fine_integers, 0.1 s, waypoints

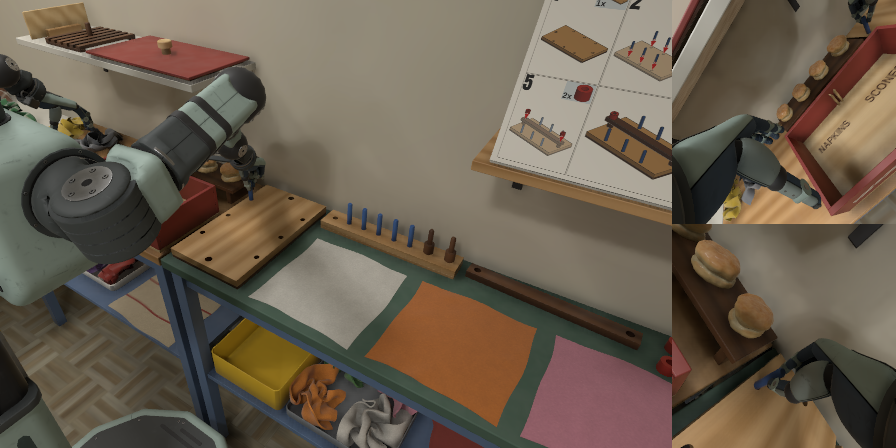R 589 54 70, 2 7 -100, 97 25 4, 0, tips 14 33 104, 13 50 105, 6 38 53, -8 36 47. L 361 423 208, 0 0 -100, -100 0 0, 81, tips 13 10 103, 18 -89 104, 3 -89 105, -11 -90 102. Base. Camera -165 -699 694, 69 44 -58, 55 -84 2
58937,5411,7038,-19045,-24684,-1031,0,1415,3259,10407,1311,4979,10488,576,3768,5283,-834,3588,4657,36081,42297,20789,22191,-22199,3,8060,1260,1028,10332,1776,-8898,10428,335,-8947,10526,-1056,-9014,10208,0,0,0

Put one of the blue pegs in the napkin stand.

58730,5266,6859,-19050,-24694,-952,3,1609,5123,9612,1711,3079,9588,570,3721,5353,-831,3545,4692,36099,42213,20830,22200,-22208,0,8060,1259,1027,10332,1776,-8897,10428,335,-8946,10526,-1057,-9014,10208,1,-17,-2
